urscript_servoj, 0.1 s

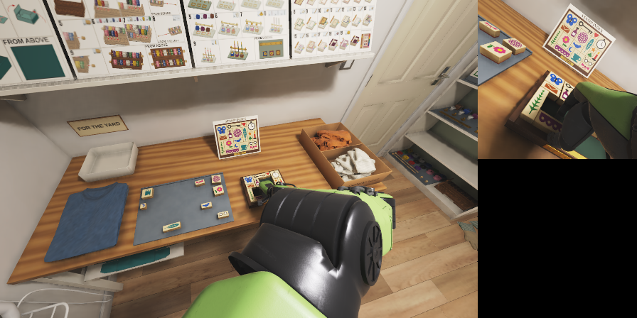R joints -37 47 95 -35 76, 271 -474 46, 1 1 -100, 78 -62 0, 11, tips 15 27 124, 15 64 126, 7 43 71, -10 40 63. Torso joints 855. Base. Head -52 49. Camera 98 -61 828, 41 -52 -75, -78 -62 0
servoj([-0.6510, 0.8197, 1.6540, -0.6087, 1.3224])
rq_move(225)
set_thumb([0.015, 0.027, 0.124])
set_index([0.015, 0.064, 0.126])
set_middle([0.007, 0.043, 0.071])
set_ring([-0.010, 0.040, 0.063])
set_torso([0.855])
set_base([0.000, 0.000, 0.0000])
set_head([-0.9008, 0.8510])

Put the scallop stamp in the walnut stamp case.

servoj([-0.6496, 0.8193, 1.6518, -0.6079, 1.3214])
rq_move(234)
set_thumb([0.015, 0.029, 0.124])
set_index([0.015, 0.062, 0.125])
set_middle([0.007, 0.044, 0.072])
set_base([0.000, 0.000, -0.0002])
set_head([-0.8985, 0.8510])
